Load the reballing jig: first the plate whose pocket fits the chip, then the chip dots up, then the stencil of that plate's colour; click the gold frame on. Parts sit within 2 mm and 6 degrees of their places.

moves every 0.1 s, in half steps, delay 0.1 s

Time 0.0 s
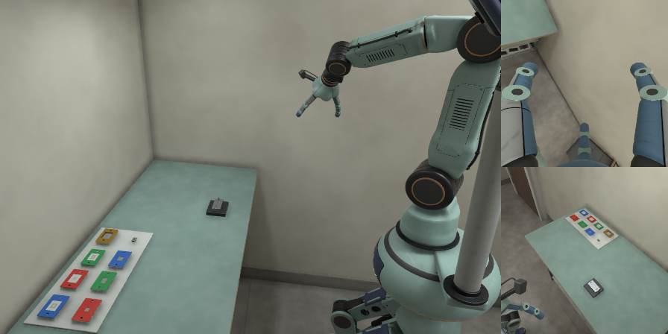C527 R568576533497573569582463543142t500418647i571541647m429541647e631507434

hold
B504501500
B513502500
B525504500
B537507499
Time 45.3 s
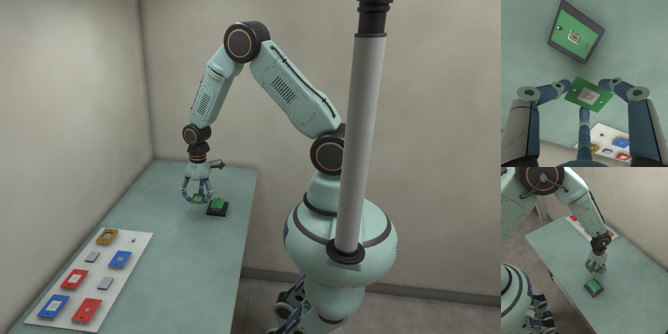C527 R465659499500600500491500400050t500468646i528516646m471517646e502521479

R531506526
R519504517
R511502509
R506502504
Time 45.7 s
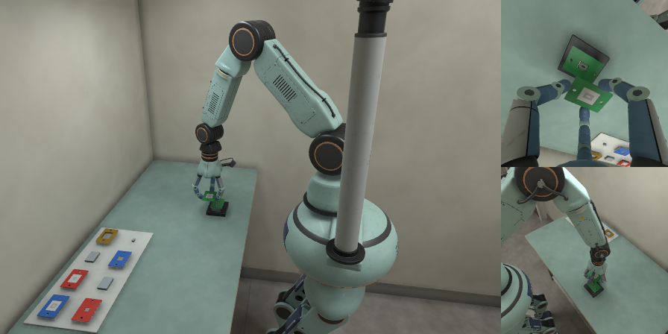C527 R473661505500600500491500400050t500468646i528516646m471517646e505521484

hold
R500500500
hold
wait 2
R508504508
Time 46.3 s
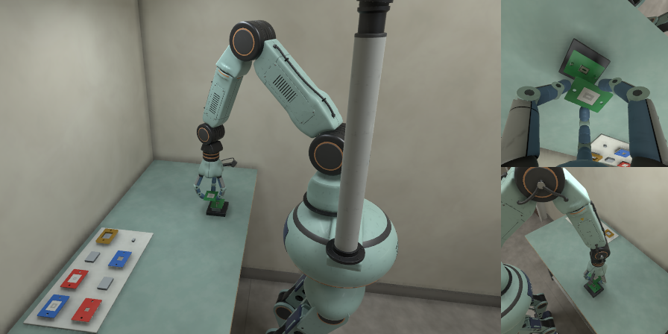C527 R474661506500600500491500400050t500468646i528516646m471517646e505521484

R519508515
R523514519
R523518521500502500500i492499498
R519520515
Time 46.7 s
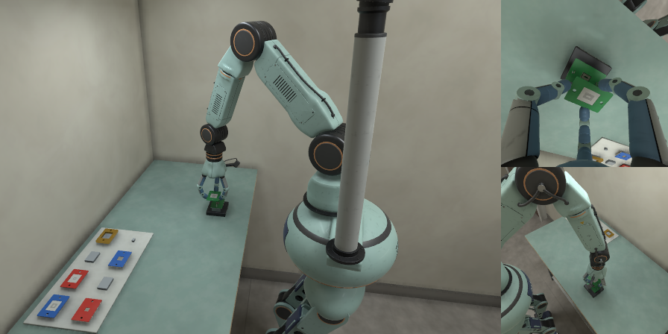C527 R477663509500600500491500400050t500468646i528516646m471517646e505522486

R510520507
R504518504
R500512502m508498499
R500510500
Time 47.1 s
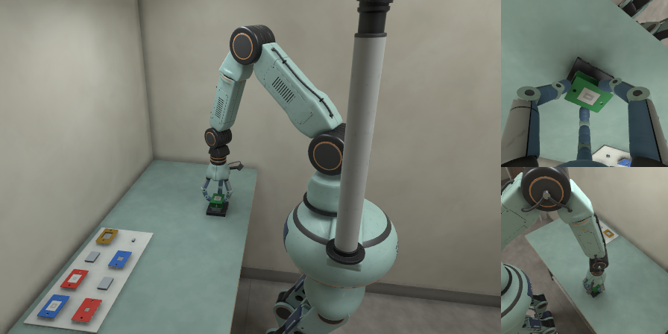C527 R480667511500600500490500400050t500468646i528517646m470517646e505525490

R500510498
R500510500498500500500t500501500i492498498m508498498
R500512500
R500512500
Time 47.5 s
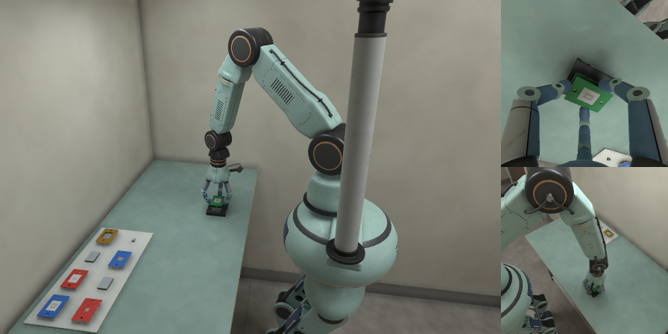C527 R479669511501600499490499400050t500468646i528517646m470517647e504527491

R500510500i493498498
R500508500
hold
hold
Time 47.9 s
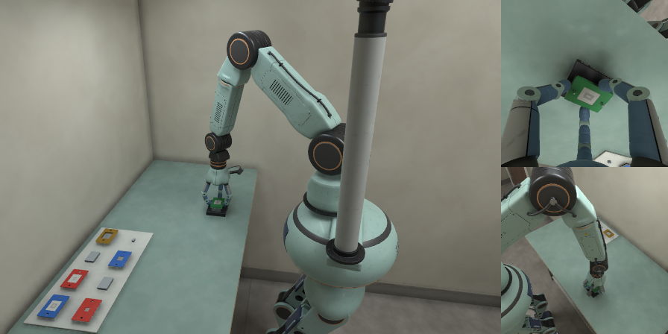C527 R479671511500600499490499400050t500468646i528517646m471517646e503528491

Rm508499498
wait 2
Rt500501500i496499499m504499499
R500498500t500499500i499500500m500499500
R500496500t500498500i502501500m498501500
R500494500t500495500i504502500m496502500
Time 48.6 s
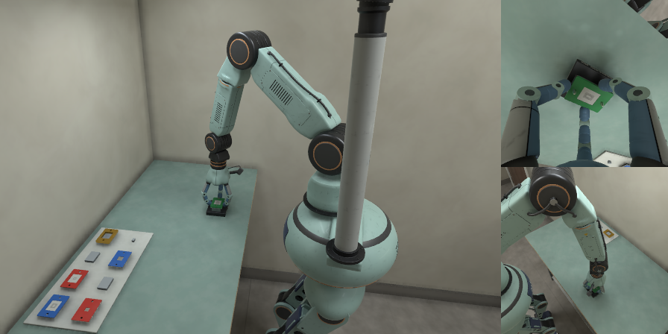C527 R479671511500600499490499400051t500468646i529517646m470517646e503528491

R500490500t500494500i505503500m495504500
R500484500t500494500m496503500
R500482498m498501500
R500482500
